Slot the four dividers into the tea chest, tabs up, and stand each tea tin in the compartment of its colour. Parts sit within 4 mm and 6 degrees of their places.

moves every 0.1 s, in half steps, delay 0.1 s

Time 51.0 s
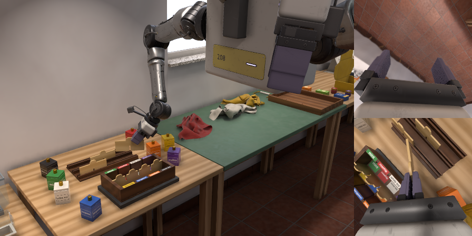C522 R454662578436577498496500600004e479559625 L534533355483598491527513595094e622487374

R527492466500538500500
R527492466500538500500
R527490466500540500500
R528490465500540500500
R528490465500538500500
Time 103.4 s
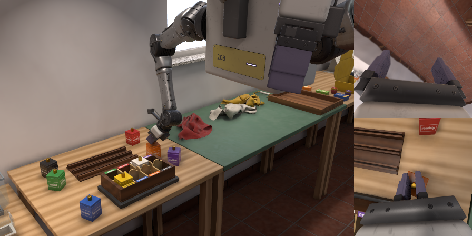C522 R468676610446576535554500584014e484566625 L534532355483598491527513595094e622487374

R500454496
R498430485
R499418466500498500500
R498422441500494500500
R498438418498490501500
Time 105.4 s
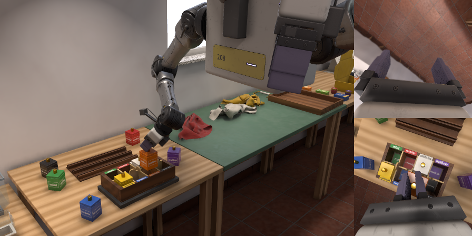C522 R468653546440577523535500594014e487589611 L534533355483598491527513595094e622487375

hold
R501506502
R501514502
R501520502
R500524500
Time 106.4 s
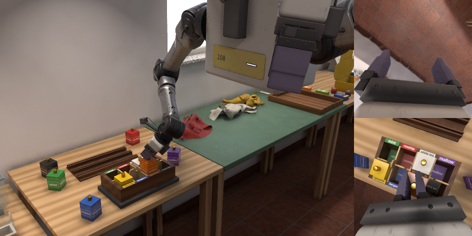C522 R468664546439576522534500594014e489593609 L534532355483598491527513595094e622487374

R502534499
R502526499
R500516500
hold
R500502500
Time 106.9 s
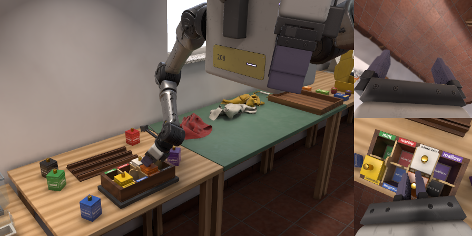C522 R468670546439576522534500594014e490595607 L534532355483598491527513595094e622487374

hold
hold
R500500500
hold
hold
hold
R500500500500500500510
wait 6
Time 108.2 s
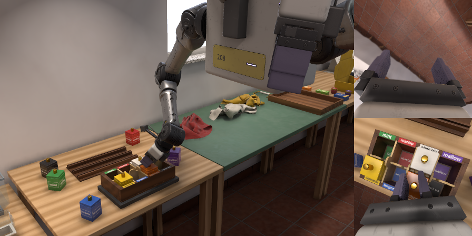C522 R468670546439576522534500594024e491596607 L534532355483598491527513595094e622487374

hold
R502480499500500500512
R501458495
R486448476500494500500
R464452454500486500500
R441472435501478502500
R428492424501474502500
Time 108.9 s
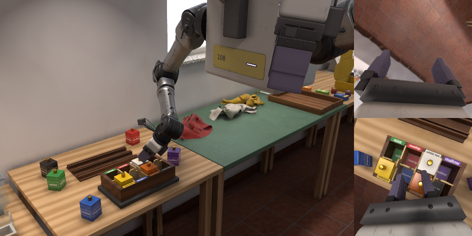C522 R463659539438576518528500596036e485594606 L534533355483598491527513595094e622487374

R425502419499470503500
R422504418499468503500
R423504420499466503500
R423504420498466501500
R423504420500468500500
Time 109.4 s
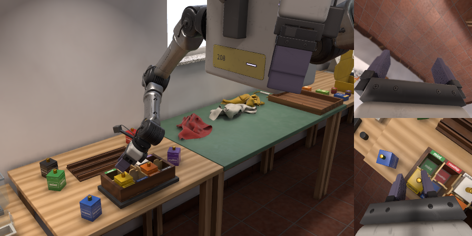C522 R445660520434575502502500600036e477598596 L534533355483598491527513595094e622487375

R426506420500470500500
R430510423498472501500
R438516434499476503500
R460528459498486501500
R483534480500494500500
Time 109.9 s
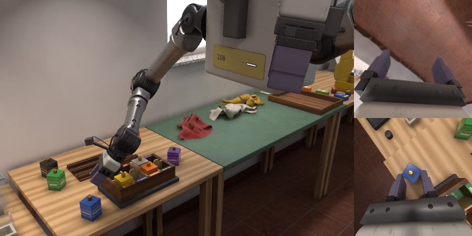C522 R424663498435574483475500597036e466600581 L534532355483598491527513595094e622487375

R498524497
R500508500
hold
hold
R492514498
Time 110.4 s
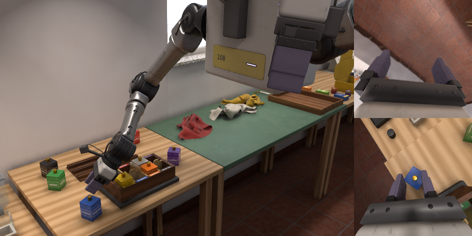C522 R423667497435574483473500596036e467601579 L534533355483598491527513595094e622487374

R482526497
R481530495497500499500
R486528496
R493526500
R497522499
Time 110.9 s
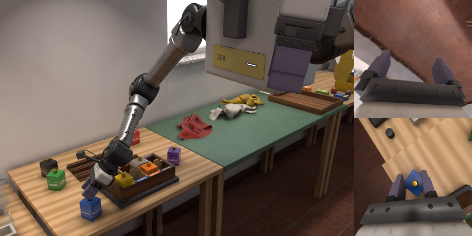C522 R419673496436574482474501596036e467603576 L534532355483598491527513595094e622487374

R500514500
hold
hold
hold
R500500500500500500464
hold
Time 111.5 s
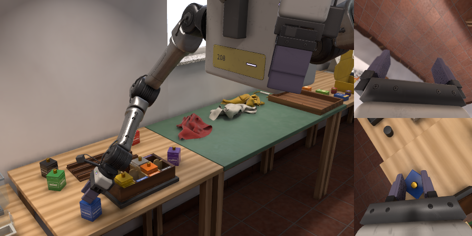C522 R419676496436574482474501596036e468604575 L534532355483598491527513595094e622487374

hold
hold
hold
hold
hold
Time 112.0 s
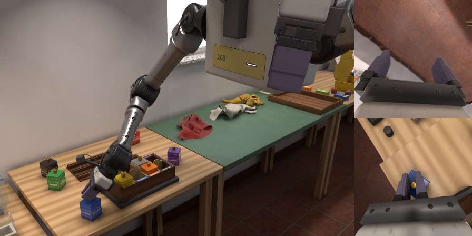C522 R419676496436574482474501596014e468604575 L534532355483598491527513595094e622487374

hold
R500488500
R500470500
R503444505
R509422511500502500500
R520414523500506500500
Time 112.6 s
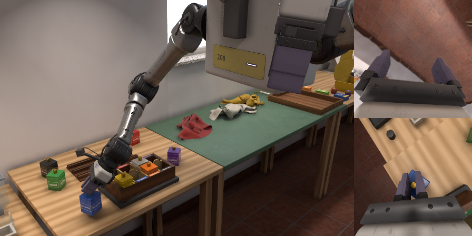C522 R420665497436574482474501597014e465600580 L534532355483598491527513595094e622487374

R533416536500512500500
R548428551500516500500
R559440561501520502500
R563452568501522502500
R565458568500522500500
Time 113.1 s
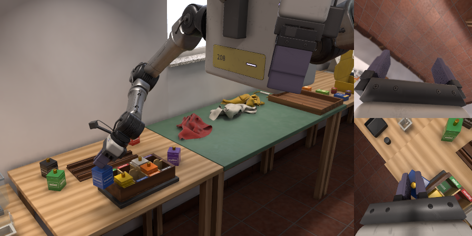C522 R433647511433574492489500599014e467592594 L534532355483598491527513595094e622487374

R566460570500522500500
R567462572500522500500
R568476574502520499500
R567496572503520501500
R558526559501514502500
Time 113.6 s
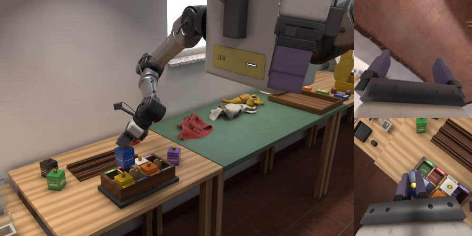C522 R451640530433574505507500600014e473585606 L534533355483598491527513595094e622487374

R538558538500508500500
R518566519
R506552506
R503530501
hold
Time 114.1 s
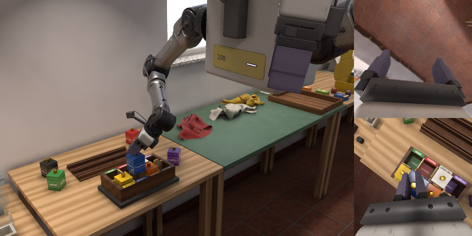C522 R456652535433574507511500599014e478588607 L534532355483598491527513595094e622487374

R500502500
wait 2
R500506500
R498514501
R501522502
R501524502
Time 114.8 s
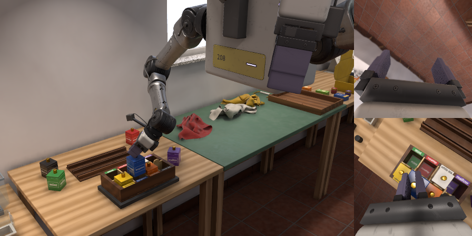C522 R456655535433574507511500599014e479590607 L534532355483598491527513595094e622487374

R500528500
R499530498
R501532497
R501534502
R501536502
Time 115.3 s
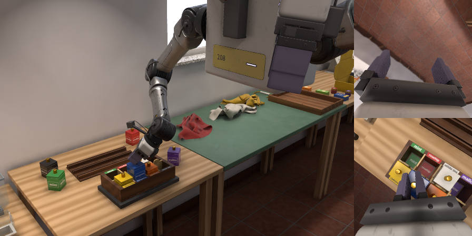C522 R456662535433574507511500599014e481592605 L534532355483598491527513595094e622487374

R500534500
R500526500
R500516500
hold
R502502499
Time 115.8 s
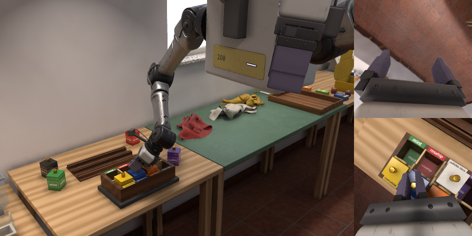C522 R456670535433574507511500599014e483595603 L534532355483598491527513595094e622487374

hold
hold
R500500500
hold
hold
hold
R500500500500500500510
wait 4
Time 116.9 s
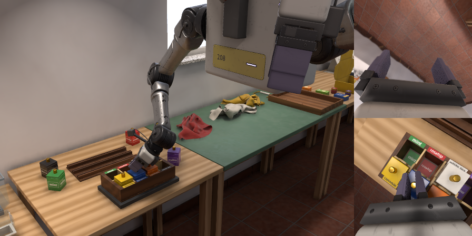C522 R456670535433574507511500599016e483595603 L534532355483598491527513595094e622487374

hold
hold
hold
R500482500500500500512
R493466504
R461472516
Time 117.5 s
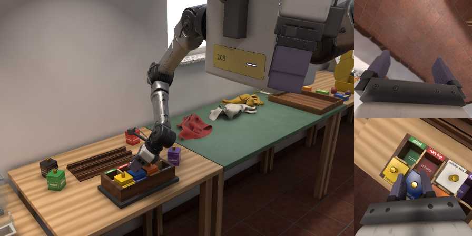C522 R456666535433574507511500599036e481594604 L534532355483598491527513595094e622487374

R423490526
R400500531499502503500
R392502533
R395502534501502502500
R391500536
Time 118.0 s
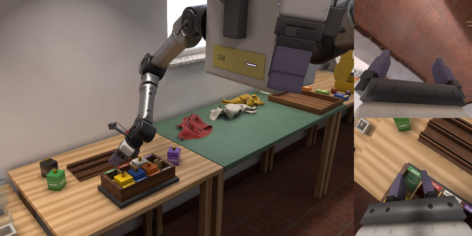C522 R431665544432573508512500599036e473585606 L534532355483598491527513595094e622487374

R393502535499502503500
R393502535500502504500
R396502535
R393502535
R393502535499502503500
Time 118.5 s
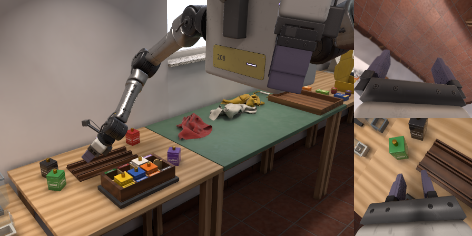C522 R402666553431572509513500599036e466581604 L534532355483598491527513595094e622487374

R393502535500502504500
R395502534
R395502534501502502500
R396502533501502502500
R406502529
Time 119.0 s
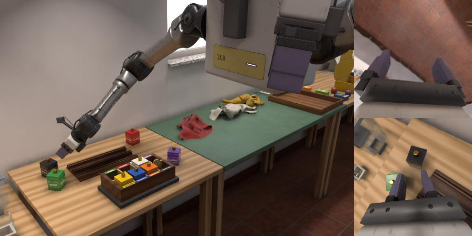C522 R376667561430570510515500599036e460583597 L534533355483598491527513595094e622487374

R426502524501500502500
R449500516
R476502507
hold
hold
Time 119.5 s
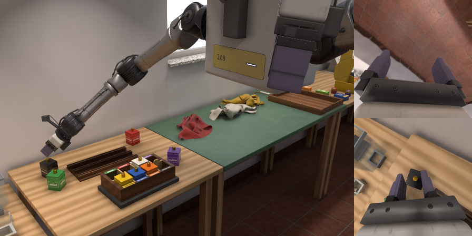C522 R362667566429570511515500599036e454585587 L534532355483598491527513595094e622487375

hold
hold
hold
R489514502500502500500
R480528505
R479532500
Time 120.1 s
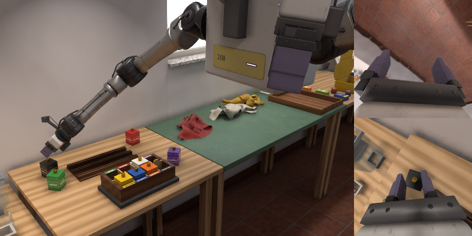C522 R360669567429570511516500599036e454586585 L534533355483598491527513595094e622487374

R488528503
R494526501
R498522501
R499514498
hold
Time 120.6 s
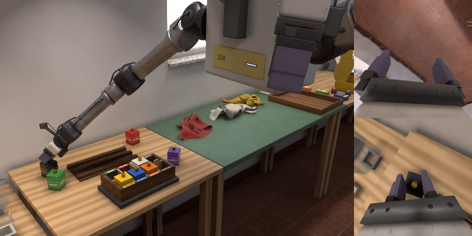C522 R358676567429570511516500599036e452591574 L534532355483598491527513595094e622487374

hold
hold
R501500502500500500464
hold
hold
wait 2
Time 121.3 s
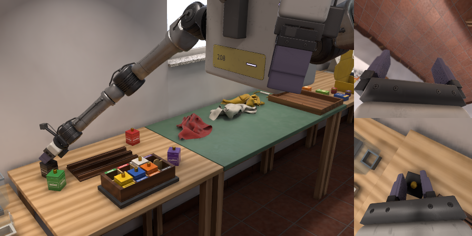C522 R358676567429570511516500599024e452591573 L534532355483598491527513595094e622487374

hold
hold
hold
R500488500
R502468499
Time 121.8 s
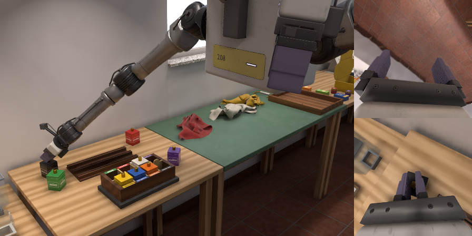C522 R358676567429570511516500599014e452591573 L534532355483598491527513595094e622487374

R513454502500502500500
R534452499
R561460494500502500500
R583468491500504500500
R599472491498506501500
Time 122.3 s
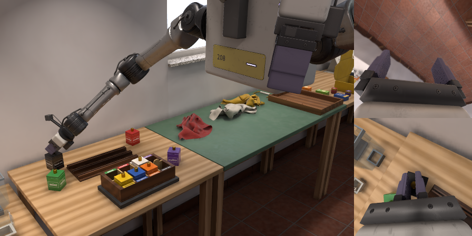C522 R370664566429570513518499598014e458582594 L534532355483598491527513595094e622487374

R603474491498506501500
R605474490500506500500
R605474490500506500500
R606474491500506500500
R604474492500506500500
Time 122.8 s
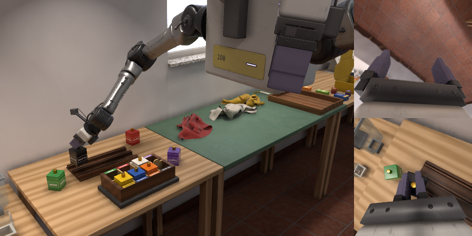C522 R398657563430569517523500597014e464573609 L534532355483598491527513595094e622487374

R603474491500506500500
R605474490500508500500
R606474491500508500500
R606476491499506498500
R604476492500506500500
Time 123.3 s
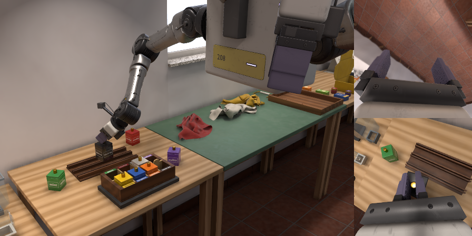C522 R424650561431569520528500596014e467568614 L534532355483598491527513595094e622487374

R606476491500508500500
R607476489500508500500
R605474490502506499500
R606474491502506499500
R606474491500506500500
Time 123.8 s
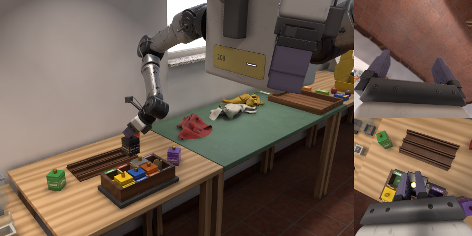C522 R452643558432570524534500594014e472569617 L534532355483598491527513595094e622487374

R603482491500506500500
R599494491500506500500
R584520493
R559552494500502500500
R533562497
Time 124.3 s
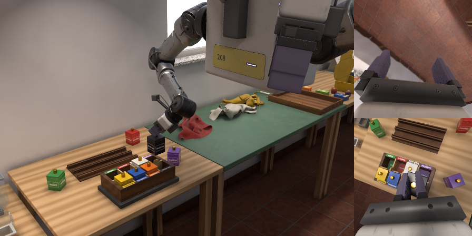C522 R477643556434570527538500592014e483580617 L534532355483598491527513595094e622487374

R515552498
R504532500
R497514499
hold
hold
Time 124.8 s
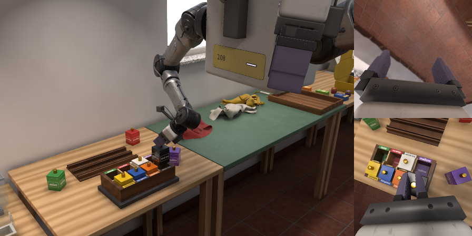C522 R480653556434570528538500592014e489587614 L534532355483598491527513595094e622487374

hold
R501506502
R501514502
R500520500
R498522501
R500526500
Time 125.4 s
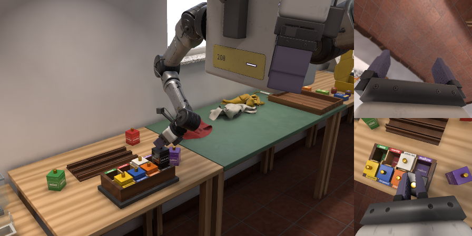C522 R480656556434570528538500592014e489588614 L534532355483598491527513595094e622487374

R500530500
R502534499
R500534500
R500534500
R500534500
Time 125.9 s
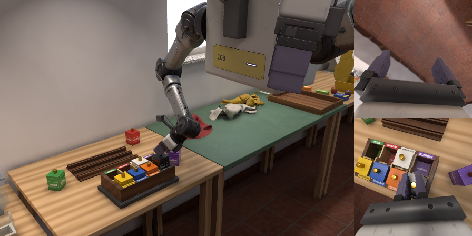C522 R480664556434570528538500592014e491591612 L534532355483598491527513595094e622487374

R500526500
R500516500
R502508499
hold
hold
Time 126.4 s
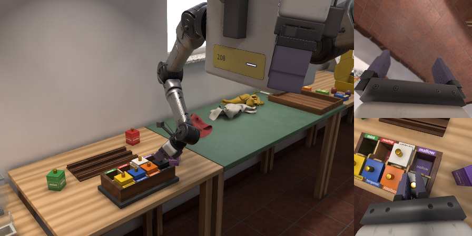C522 R480669556434569528538500592014e493594610 L534532355483598491527513595094e622487374

R501502502500500500510
hold
hold
hold
hold
hold
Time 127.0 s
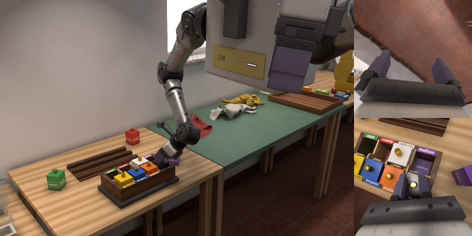C522 R480670556434569528538500592024e493594610 L534532355483598491527513595094e622487374

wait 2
R503480498500500500512
R505462501
R497460523
R483470547500498500500
R471484570500496500500
R464498586500494500500
